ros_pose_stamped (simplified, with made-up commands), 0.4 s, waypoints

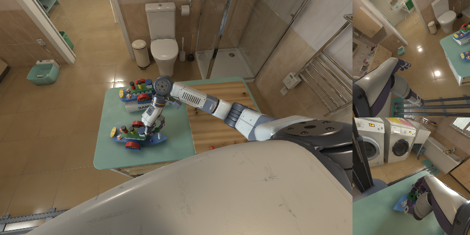R 388 -45 126, -23 -6 -97, -28 96 0, 10, tips 18 29 107, 18 63 108, 6 45 62, -10 43 56, -22 42 51. L 338 506 531, 0 0 -100, -100 0 0, 96, tips 15 12 123, 21 -106 124, 4 -106 125, -13 -107 122, -28 -104 102. Base. Head -23 60. Camera 112 -26 707, 46 -20 -87, -39 -92 0
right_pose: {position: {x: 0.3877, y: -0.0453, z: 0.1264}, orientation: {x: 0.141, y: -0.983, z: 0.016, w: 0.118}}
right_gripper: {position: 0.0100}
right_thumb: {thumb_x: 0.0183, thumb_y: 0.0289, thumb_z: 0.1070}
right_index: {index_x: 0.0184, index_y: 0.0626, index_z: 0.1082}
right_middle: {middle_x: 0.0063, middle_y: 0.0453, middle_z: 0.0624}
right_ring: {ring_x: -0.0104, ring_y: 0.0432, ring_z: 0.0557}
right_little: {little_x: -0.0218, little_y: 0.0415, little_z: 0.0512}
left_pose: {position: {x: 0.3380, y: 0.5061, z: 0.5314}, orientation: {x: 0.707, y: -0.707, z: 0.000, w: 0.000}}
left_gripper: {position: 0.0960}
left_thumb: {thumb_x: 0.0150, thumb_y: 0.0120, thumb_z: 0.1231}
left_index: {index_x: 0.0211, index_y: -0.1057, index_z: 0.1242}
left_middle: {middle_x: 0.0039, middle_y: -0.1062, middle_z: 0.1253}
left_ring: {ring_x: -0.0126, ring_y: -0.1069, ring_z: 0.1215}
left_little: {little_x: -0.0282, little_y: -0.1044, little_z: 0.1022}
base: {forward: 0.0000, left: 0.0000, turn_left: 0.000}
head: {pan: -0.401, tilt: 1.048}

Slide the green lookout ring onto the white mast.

right_pose: {position: {x: 0.3892, y: -0.0479, z: 0.1221}, orientation: {x: 0.141, y: -0.989, z: 0.013, w: 0.052}}
right_gripper: {position: 0.0000}
right_thumb: {thumb_x: 0.0181, thumb_y: 0.0346, thumb_z: 0.1040}
right_index: {index_x: 0.0196, index_y: 0.0542, index_z: 0.1042}
right_middle: {middle_x: 0.0063, middle_y: 0.0453, middle_z: 0.0623}
right_ring: {ring_x: -0.0107, ring_y: 0.0435, ring_z: 0.0554}
right_little: {little_x: -0.0213, little_y: 0.0414, little_z: 0.0519}
left_pose: {position: {x: 0.3377, y: 0.5058, z: 0.5316}, orientation: {x: 0.707, y: -0.707, z: 0.000, w: 0.000}}
base: {forward: 0.0000, left: 0.0001, turn_left: 0.000}
head: {pan: -0.399, tilt: 1.048}
